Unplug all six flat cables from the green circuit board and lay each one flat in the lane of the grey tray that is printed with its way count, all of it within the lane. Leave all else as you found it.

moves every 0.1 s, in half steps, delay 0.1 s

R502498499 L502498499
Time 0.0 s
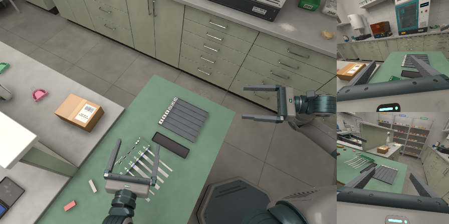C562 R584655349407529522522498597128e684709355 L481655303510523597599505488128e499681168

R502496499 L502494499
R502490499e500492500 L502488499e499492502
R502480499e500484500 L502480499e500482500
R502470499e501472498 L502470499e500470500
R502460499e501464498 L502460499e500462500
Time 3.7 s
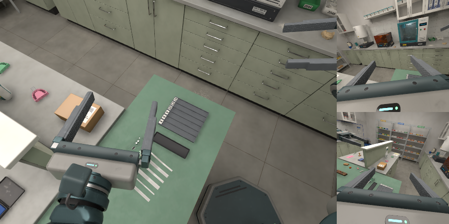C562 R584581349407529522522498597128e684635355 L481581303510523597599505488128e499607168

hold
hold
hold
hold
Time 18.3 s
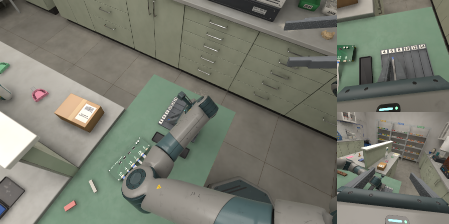C562 R584580350407529522522498597128e684634355 L512698347458588523548500588016e492631262

L505436464500502500500
L491436440500504500500
L470452411498508499500
L449474394498510499500
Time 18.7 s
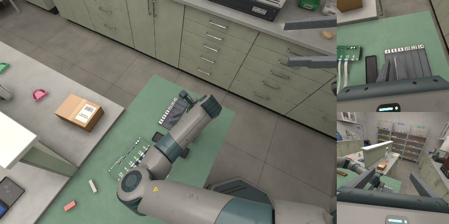C562 R584580350407529522522498597128e684634355 L512689342458588524549500587021e489627259

L439492385498510499500
L434496383499510498500
L436498384499510498500
L436496384499512498500
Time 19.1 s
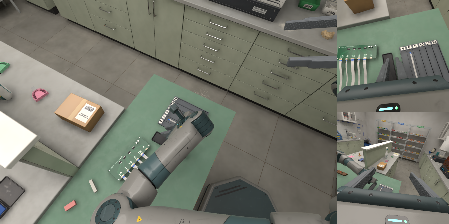C562 R584580349407529522522498597128e684634355 L503686324460588526554500584021e479616240

L439498387498512499500
L439502393498512499500
L444522421
L451540452
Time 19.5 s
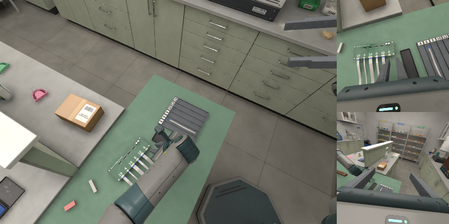C562 R584580349407529522522498597128e684634355 L492687305462588528560500580021e473596220

L463552484
L472552503
L481544509
L487532509
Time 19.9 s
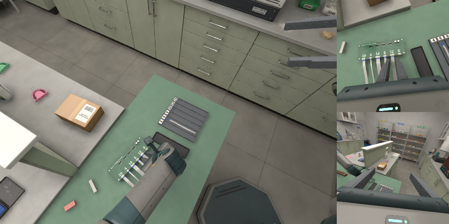C562 R584580350407529522522498597128e684634354 L484694300463589528561501579021e473593216

L495518505
hold
hold
hold
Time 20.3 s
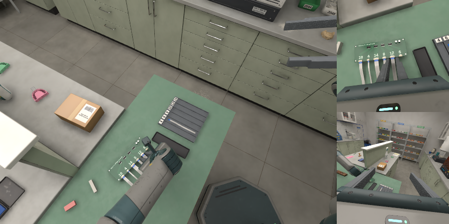C562 R584580349407529522522498597128e684634355 L482699301463589528561501579021e474596217

L502496499500502500487
hold
hold
hold
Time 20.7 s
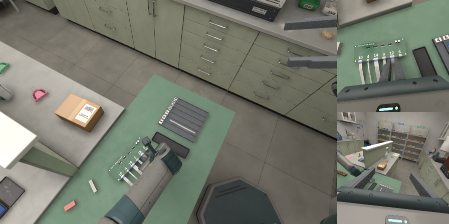C562 R584580350407529522522498597128e684634355 L482699301464589528562500579012e474595217

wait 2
L505496495
L510496492
L515496490
L521496485
L523492483
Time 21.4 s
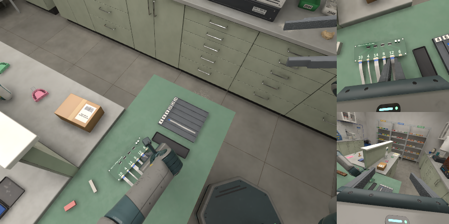C562 R583580350407529522522498597128e684634355 L483699301463589528562501579012e474595217

L519486484
L513474489
L510464492
L507468496
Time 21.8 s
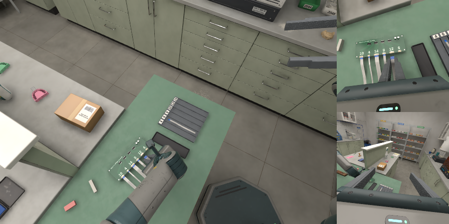C562 R584580349407529522522498597128e684634355 L486696298463589528562501579012e474594216

hold
hold
hold
hold
L503476497
